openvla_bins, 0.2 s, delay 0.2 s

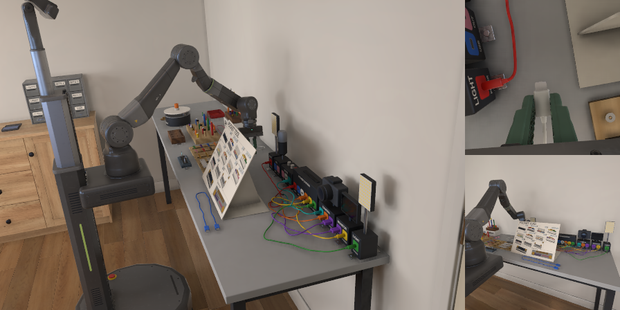R 94 -15 1994, 10 98 15, -99 12 -11, 16. Base. Camera 1619, -7 -93 -37

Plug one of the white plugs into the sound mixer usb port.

141 140 102 127 82 111 0 128 128 128
